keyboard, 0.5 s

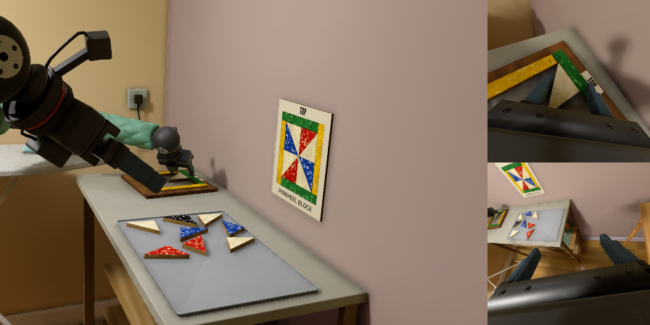R -131 168 626, 52 60 61, 69 12 -71, 110. L -183 500 1815, 18 67 72, 97 0 -25, 64. Base. Camera 540, 2 24 97, 100 -7 0

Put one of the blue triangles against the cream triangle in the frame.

L> d13 r25 s90 e5
